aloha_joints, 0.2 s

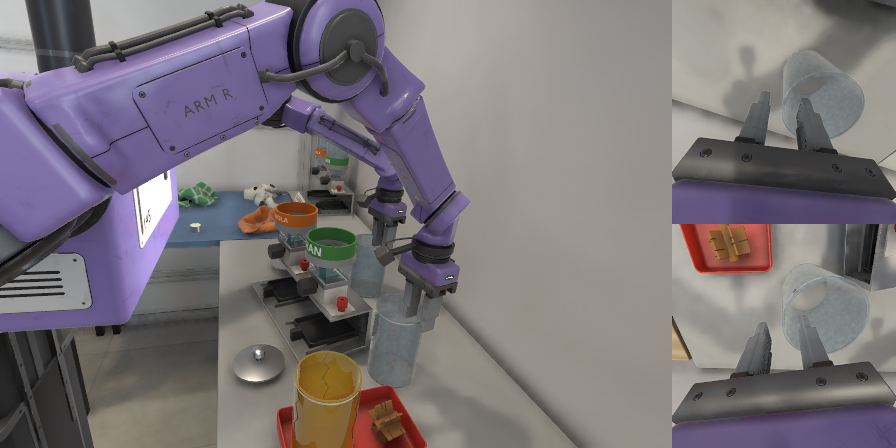R joints 123 -13 21 76 1 -56 31, 550 -37 162, 0 0 -100, -27 96 0, 34. L joints 104 39 56 76 -49 -81 70, 594 274 161, 0 0 -100, -28 96 0, 34. Torso joints 778. Base. Camera 253 -525 538, 24 90 -36, 97 -22 8
[1.810, 0.674, 0.969, 1.320, -0.854, -1.414, 1.215, 0.36, 2.154, -0.224, 0.361, 1.330, 0.015, -0.972, 0.534, 0.36, 0.778, 0.000, 0.000, 0.000]

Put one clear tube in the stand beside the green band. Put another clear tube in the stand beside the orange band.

[1.761, 0.670, 0.983, 1.305, -0.892, -1.379, 1.205, 0.36, 2.109, -0.237, 0.345, 1.317, -0.002, -0.930, 0.525, 0.36, 0.777, 0.000, 0.000, 0.000]
